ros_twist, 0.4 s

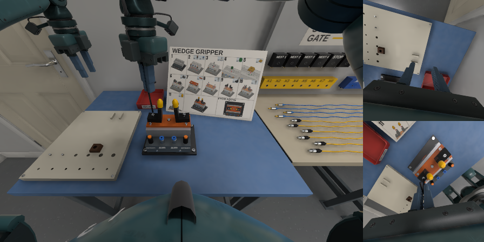R 430 92 1081, -4 4 -100, -58 -82 0, 4. L 581 359 1068, 0 1 -100, 100 1 0, 43. Base. Head 0 43. Camera 112 0 1245, 73 0 -68, 0 -100 0

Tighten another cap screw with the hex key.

right_twist: {linear: {x: 0.001, y: 0.014, z: 0.000}, angular: {x: 0.00, y: 0.01, z: 2.09}}
right_gripper: {position: 0.000}
left_twist: {linear: {x: 0.000, y: 0.000, z: 0.000}, angular: {x: 0.00, y: 0.00, z: 0.00}}
left_gripper: {position: 0.043}
cmd_vel: {linear: {x: 0.000, y: 0.000}, angular: {z: 0.000}}
head: {pan: 0.00, tilt: 0.00}
